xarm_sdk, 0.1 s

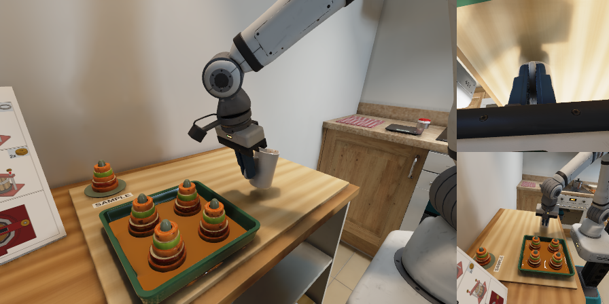R 429 154 91, -4 -33 -94, 100 -10 -1, 8. Base. Camera 120 501 306, 69 -63 -34, -66 -75 4
arm.set_servo_cartesian([428.7, 154.0, 90.6, -179.5, 19.6, 84.6])
arm.set_gripper_position(58)
base.move(0.0, 0.0, 0.0)

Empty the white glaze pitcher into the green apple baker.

arm.set_servo_cartesian([429.6, 130.0, 68.7, -179.3, 26.4, 84.5])
arm.set_gripper_position(4)
base.move(-0.2, 0.0, 0.0)
